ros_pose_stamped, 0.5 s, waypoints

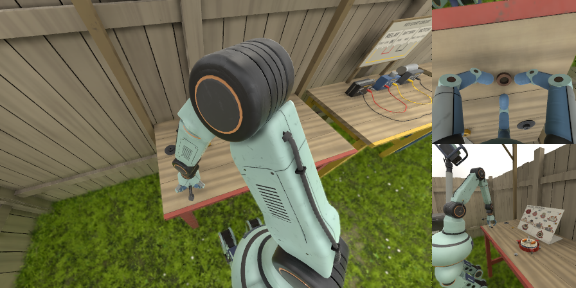R 325 225 820, 9 9 -99, 59 80 12, 40, tips 0 -28 133, 24 14 132, -25 14 132. Base. Camera 44 187 1492, 56 -19 -81, -32 -95 0
pose: {position: {x: 0.3249, y: 0.2247, z: 0.8202}, orientation: {x: 0.311, y: 0.948, z: 0.056, w: 0.027}}
gripper: {position: 0.0404}
thumb: {thumb_x: 0.0000, thumb_y: -0.0281, thumb_z: 0.1326}
index: {index_x: 0.0241, index_y: 0.0141, index_z: 0.1324}
middle: {middle_x: -0.0247, middle_y: 0.0143, middle_z: 0.1322}
base: {forward: 0.0000, left: 0.0000, turn_left: 0.000}

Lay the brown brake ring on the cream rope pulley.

pose: {position: {x: 0.3293, y: 0.2254, z: 0.7962}, orientation: {x: 0.284, y: 0.959, z: 0.005, w: 0.003}}
gripper: {position: 0.0393}
thumb: {thumb_x: 0.0000, thumb_y: -0.0281, thumb_z: 0.1328}
index: {index_x: 0.0248, index_y: 0.0137, index_z: 0.1328}
middle: {middle_x: -0.0244, middle_y: 0.0141, middle_z: 0.1327}
base: {forward: -0.0004, left: 0.0001, turn_left: 0.000}
